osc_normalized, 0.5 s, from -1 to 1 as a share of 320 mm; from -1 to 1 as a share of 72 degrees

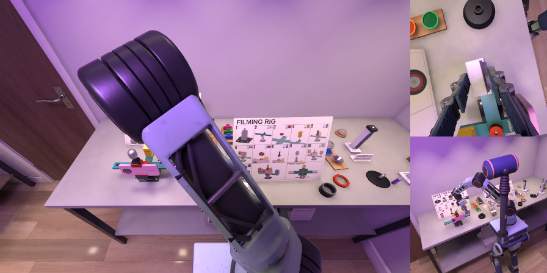R 422 277 140, 2 -26 -96, -100 -1 -2, 36. Base. Head 0 46. Camera 1 135 695, 70 0 -72, 0 -100 0

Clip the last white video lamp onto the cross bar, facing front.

[-0.042, -0.142, 0.141, 0.011, 0.053, 0.184, -0.04, 0.000, 0.000, 0.000, 0.000, 0.000]
